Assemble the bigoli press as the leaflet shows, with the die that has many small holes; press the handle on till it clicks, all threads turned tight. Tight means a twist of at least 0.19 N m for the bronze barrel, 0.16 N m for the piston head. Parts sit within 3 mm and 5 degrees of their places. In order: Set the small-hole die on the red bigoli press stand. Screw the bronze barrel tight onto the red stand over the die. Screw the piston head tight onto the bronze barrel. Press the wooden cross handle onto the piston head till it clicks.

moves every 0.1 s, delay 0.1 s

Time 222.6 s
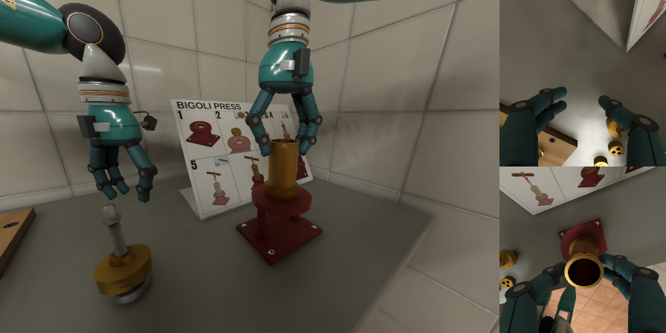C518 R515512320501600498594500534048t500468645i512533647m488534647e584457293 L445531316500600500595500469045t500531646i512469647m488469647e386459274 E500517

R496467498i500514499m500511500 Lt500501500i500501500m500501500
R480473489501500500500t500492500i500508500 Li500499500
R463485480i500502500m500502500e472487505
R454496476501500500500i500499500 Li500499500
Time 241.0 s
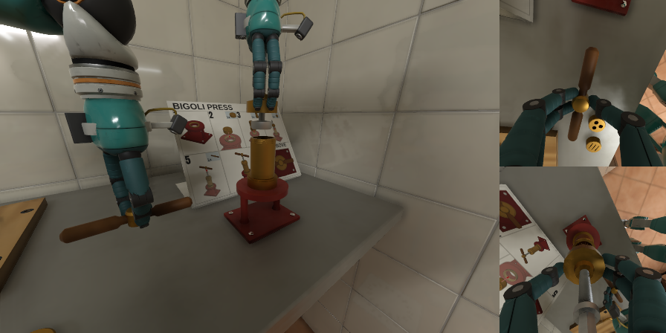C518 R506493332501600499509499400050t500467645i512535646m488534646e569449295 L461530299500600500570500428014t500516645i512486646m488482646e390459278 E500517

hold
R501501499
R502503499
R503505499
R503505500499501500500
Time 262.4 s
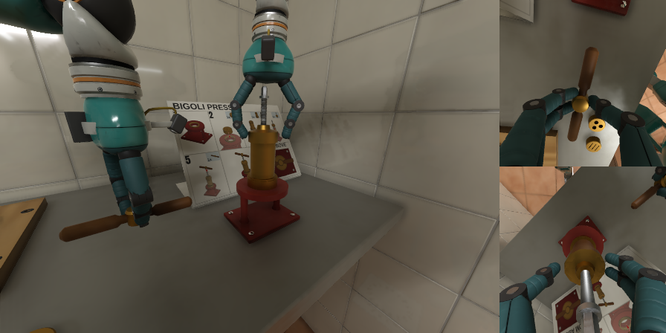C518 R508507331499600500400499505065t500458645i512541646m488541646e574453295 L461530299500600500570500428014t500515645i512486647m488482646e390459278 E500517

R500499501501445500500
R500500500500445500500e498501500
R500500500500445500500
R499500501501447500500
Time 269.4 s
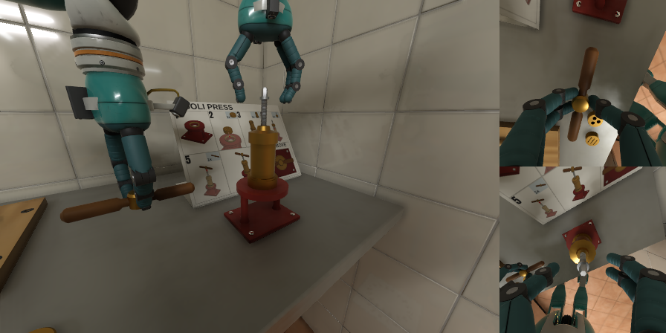C518 R508487332502600501598498519069t500456645i512543646m488542647e570437292 L463522300500600500570500428014t500515645i512486647m488482646e392456279 E500517

R538468493 L525454517
R550485491 L527454518
R556499490499500501500e550502484 L528457518500500500500
R557502490e550502480 L529457519e532480511
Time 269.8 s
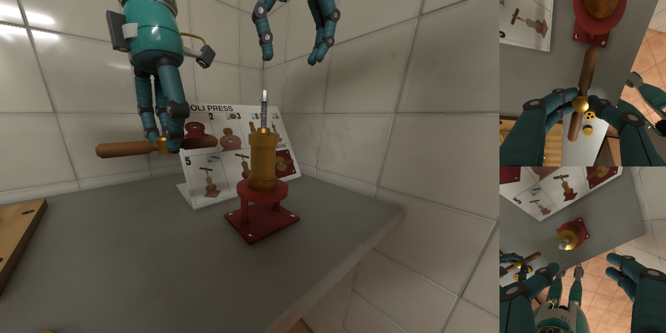C518 R522474329502600501598498520069t500456645i512543646m488542647e581431286 L473504307500600500570500428014t500515645i512486647m488482646e402448284 E500517

R557505490e547504478 L530458520e535480510
R557505489 L531457521e538480508
R557510489499500500500 L532462521e541483507
R557510490 L534463523e546482505
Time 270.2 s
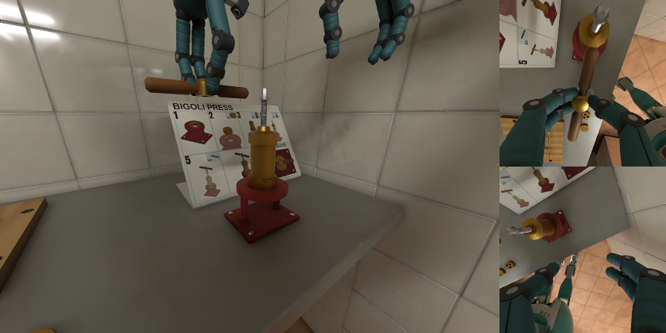C518 R547475324500600501598499520069t500456645i512543646m488542647e602432277 L486485316500600500569500428014t500515645i512486647m488482646e418439289 E500517

R552509491 L536469524
R544509492 L539477526501500500500
R533506494 L535492524
R522504496 L525512518501500500500
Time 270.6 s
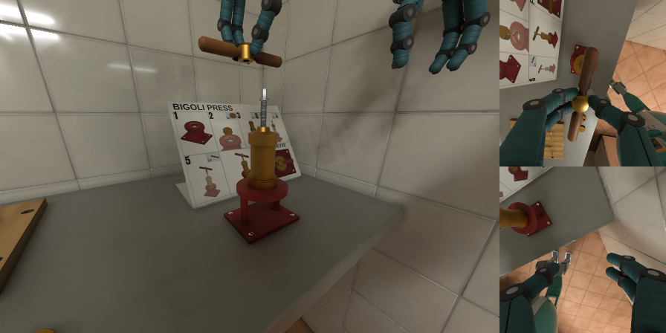C518 R569479320500600500598500520069t500456645i512543646m488542647e617436265 L502471326500600500569499428014t500515645i512486647m488482646e440434290 E500517

R511502498 L513523511
R503501500 L504520505
L501511501
L500504500
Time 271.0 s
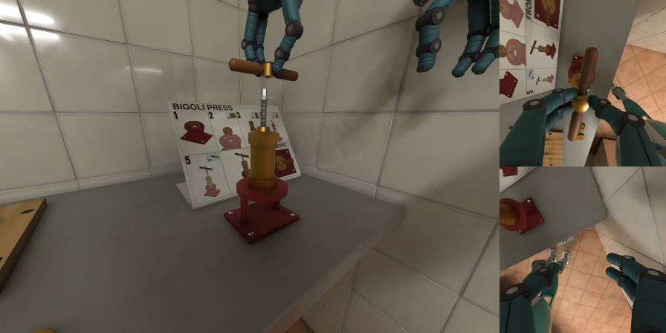C518 R576480319500600500598500520069t500456645i512543646m488542647e620438261 L509478331500600500569500428014t500515645i512486647m488482646e448437292 E500517

hold
hold
hold
L497504498502501500500
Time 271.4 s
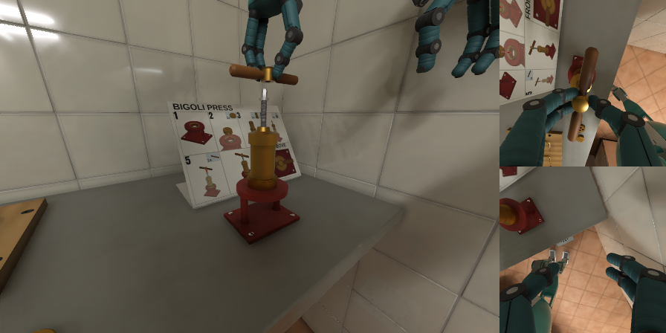C518 R576480319500600500598500520069t500456645i512543646m488542647e620438261 L509479331500600500569500428014t500515645i512486647m488482646e448438292 E500517

L495507496503501499500
L495507497
L498506499501500500500
L500506500
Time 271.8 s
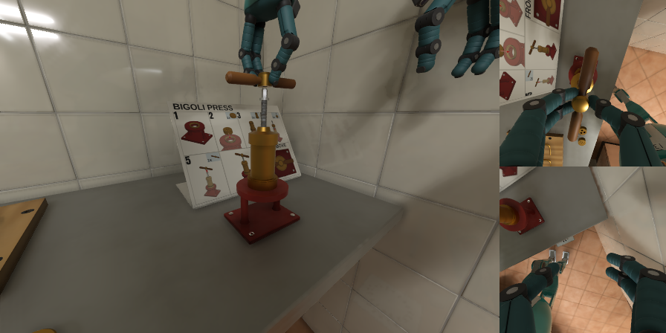C518 R576480319500600500598500520069t500456645i512543646m488542647e620438261 L508482330501600503568502427014t500515645i512486647m488482646e444438292 E500517

L501506500500500500500
L500505500
L500503500
L500501500
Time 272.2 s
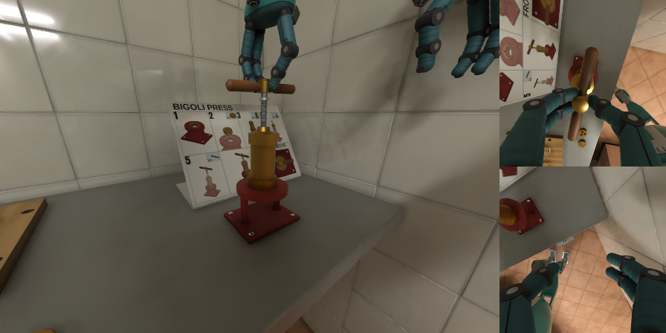C518 R576480319500600500598500520069t500456645i512543646m488542647e620438261 L508484330501600504568502427014t500515645i512486647m488482646e443440293 E500517

hold
hold
Lt500487494i500509496m500514494
L500500500t500477488i500517492m500522490
L500502500t500468481i500524488m500529485
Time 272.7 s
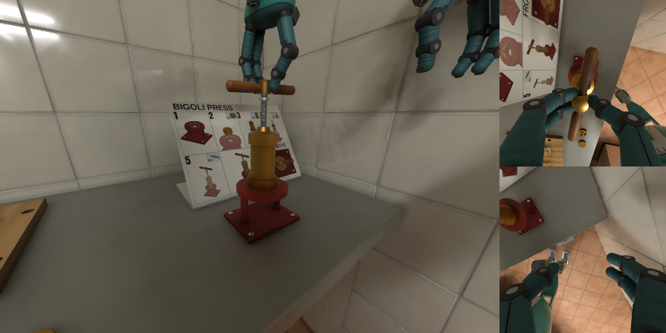C518 R576480319500600500598500520069t500456645i512543646m488542647e620437261 L508484330501600504568502427014t500515645i512486646m488482646e443440293 E500517

L500504500
L500504500m500530485
L500503500t500469481
hold
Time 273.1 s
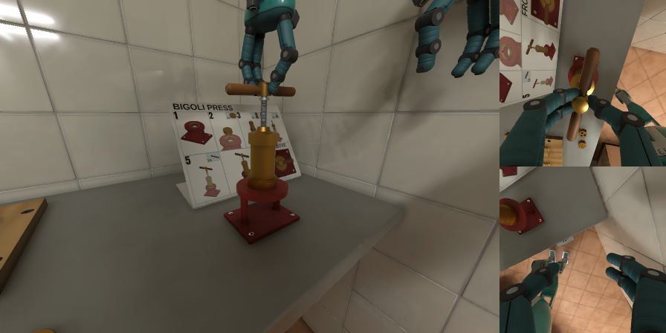C518 R576480319500600500598500520069t500456645i512543646m488542647e620438261 L508486330501600504568502427012t500514645i512487645m488483646e443441293 E500517

hold
hold
L500500500500498500500
L500500500500497500500
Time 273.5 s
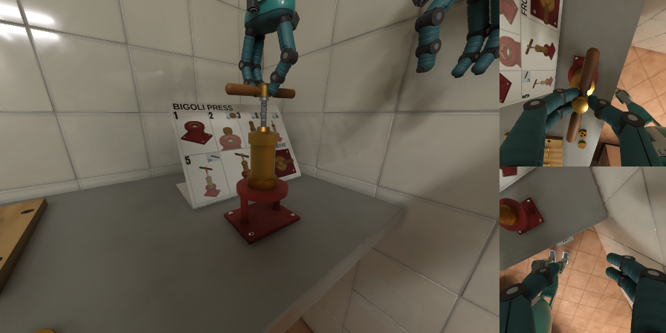C518 R576480319500600500598500520069t500456645i512543646m488542647e620438261 L508486330501600503569502427012t500514644i512487646m488483646e443441293 E500517

L500503500
L500505500
L500507500
R500500500 L500510500
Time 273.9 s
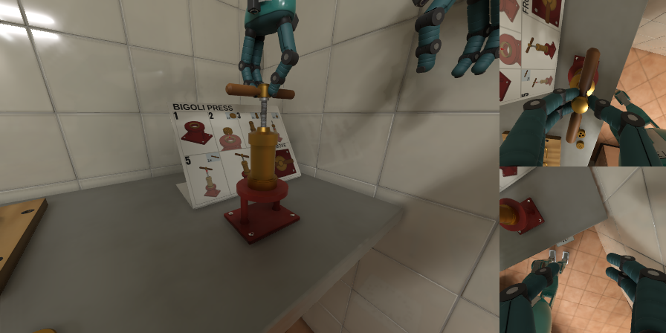C518 R576480319500600500598500520069t500456645i512543646m488542647e620438261 L508486330501600504570502429011t500514644i512487645m488482645e443441293 E500517

L500512500
L500514500
L500514499t500469481i500524488m500527489
L499515499499500500500
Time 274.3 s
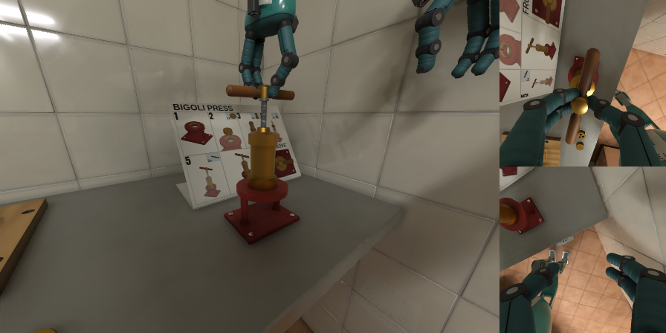C518 R576481319500600500598500520069t500456645i512543646m488542647e620438262 L508487331501600505571503429011t500513644i512488645m488482645e443441293 E500517

hold
L499513500
L499510500
L499506499
L499502499
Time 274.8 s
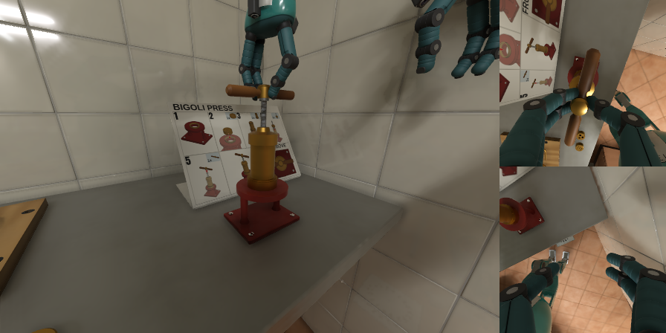C518 R576481319500600500598500520069t500456645i512543646m488542647e620438262 L508487331501600505571502430011t500512643i512488645m488481646e443441294 E500517

L499499499
L499497499
L499495499
hold
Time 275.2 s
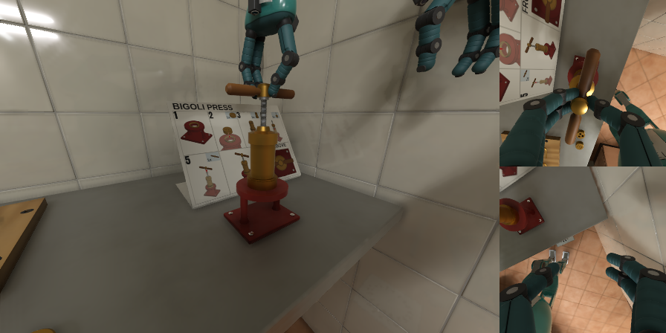C518 R576480319500600500598500520069t500456645i512543646m488542647e620437261 L508487330501600504571502429011t500513644i512488645m488481646e443441293 E500517

hold
Lt500476487i500518492m500522491
Lt500491497i500507498m500508498
Lt500501500i500499500m500499500
Lt500502500i500498500m500498500
L499497499t500502499i500497499m500497499
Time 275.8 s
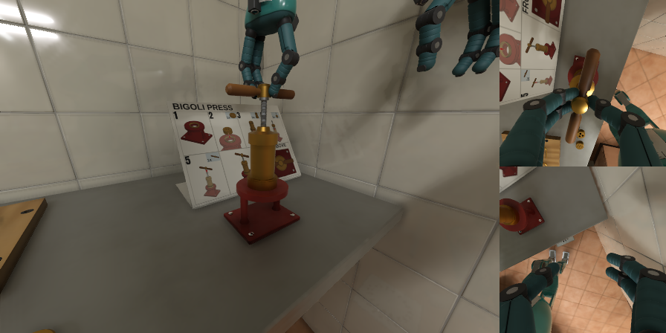C518 R576480319500600500598500520069t500456645i512543646m488542647e620437261 L508486330501600504571502429015t500515645i512486646m488480647e443441293 E500517

Lt500503499i500497499m500497499
Lt500514500i500486500m500489500
Lt500523501i500474500m500481500
Lt500527501i500471500m500476500
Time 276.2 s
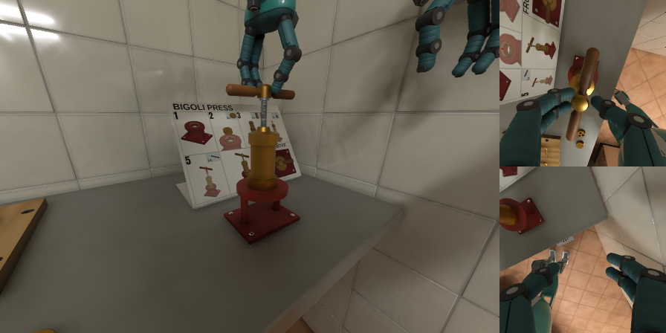C518 R576480319500600500598500520069t500456645i512543646m488542647e620437261 L508486330501600504571502429033t500524644i512477646m488473646e443441293 E500517

Lt500520501i500480500
Lm500491500
Lt500505500m500497500
hold
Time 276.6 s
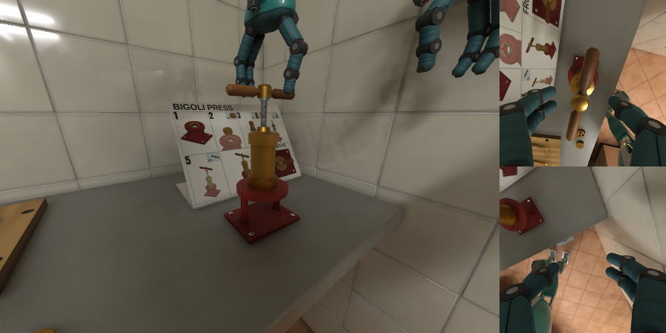C518 R576480319500600500598500520069t500456645i512543646m488542647e620437261 L508486330501600504571502429078t500548646i512452646m488453647e443441293 E500517

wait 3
L500499500
L500494500
L499487500
L496476501
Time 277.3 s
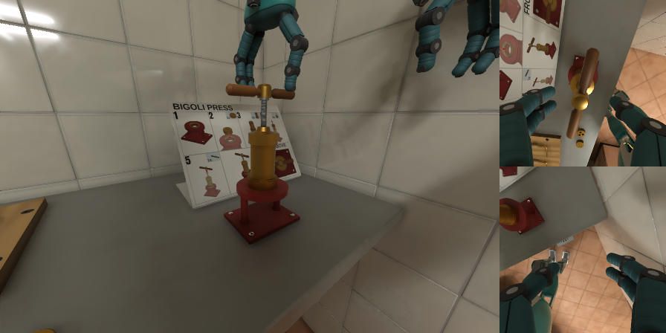C518 R576480319500600500598500520069t500456645i512543646m488542647e620437261 L508484330501600503571502429079t500549645i512452646m488453647e443440293 E500517

L489469503
L471476507499500500500
L454488511
L445498513498500501500
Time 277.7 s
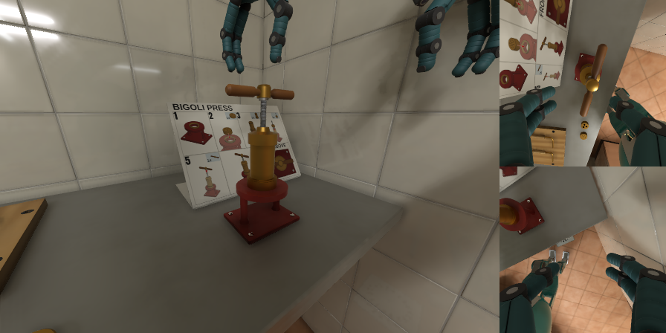C518 R576480319500600500598500520069t500456645i512543646m488542647e620437261 L499474332501600503571501429079t500549645i512452646m488453647e440435291 E500517

L444501513498500501500
L452504511498500501500
L461504509
L473504507e484499496
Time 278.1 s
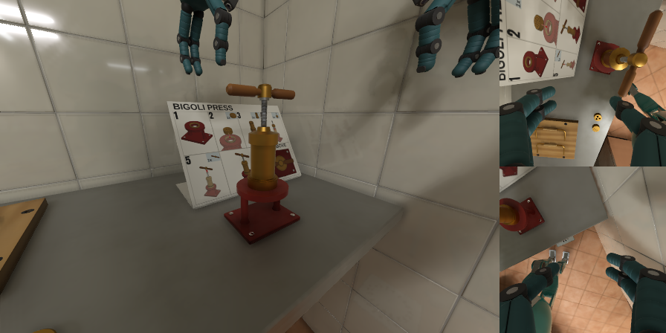C518 R576480319500600500598500520069t500456645i512543646m488542647e620437261 L477474337500600501570500429079t500549645i512452646m488453647e425437290 E500517

L484502504e492498498
L493500502
L498500500500500500500
L500502500
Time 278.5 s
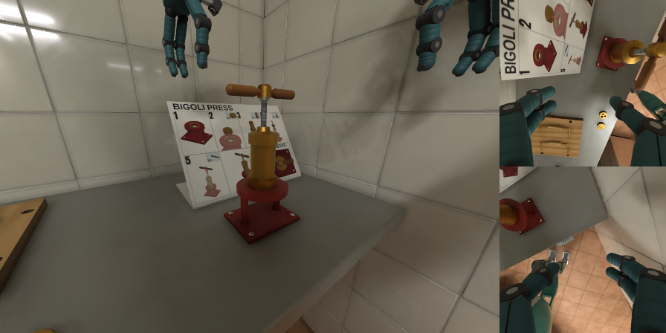C518 R576480319500600500598500520069t500456645i512543646m488542647e620437261 L471475339500600500570500429079t500549645i512452646m488453647e420437288 E500517

hold
hold
hold
hold
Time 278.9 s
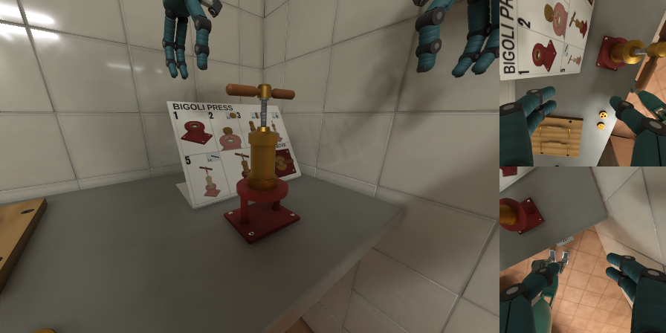C518 R576480319500600500598500520069t500456645i512543646m488542647e620437261 L471475339500600500570500429079t500549645i512452646m488453647e420437289 E500517

hold
hold
hold
hold
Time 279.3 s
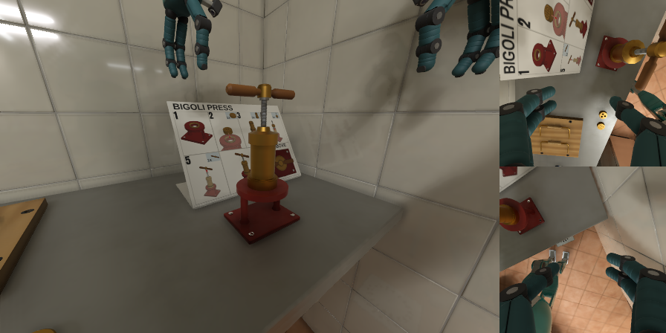C518 R576480319500600500598500520069t500456645i512543646m488542647e620437261 L471475339500600500571500429079t500549645i512452646m488453647e420437289 E500517

done
